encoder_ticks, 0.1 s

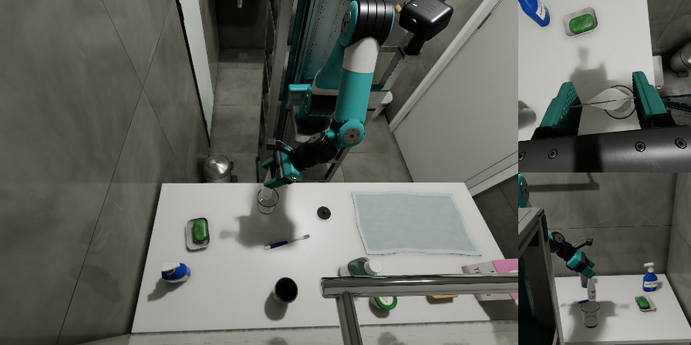R joints 5 14 135 47 16 63, 528 -314 281, 3 -71 -71, -100 -4 0, 58. Torso joints 914. Camera 890 -394 915, -51 7 -86, 6 100 4
2104,2212,3589,2582,2228,2769,58,914

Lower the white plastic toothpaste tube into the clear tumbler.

2085,2222,3611,2593,2239,2818,57,914
